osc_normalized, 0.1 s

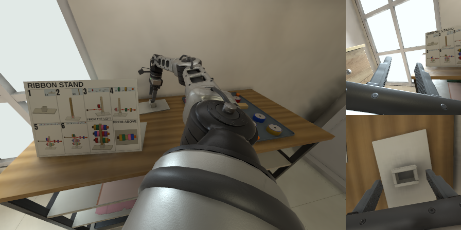R 409 -662 83, 21 16 -96, 61 -79 0, 84. L 373 248 242, 76 -63 15, -52 -73 -44, 46. Base. Head -71 37. Camera 68 -82 424, 26 -76 -60, -94 -33 0

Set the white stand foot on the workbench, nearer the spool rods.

[0.000, 0.000, 0.000, 0.000, 0.000, 0.000, -0.53, 0.000, 0.000, 0.000, 0.000, 0.000, 0.000, 0.17, 0.000, 0.000, 0.000, 0.000, 0.000]
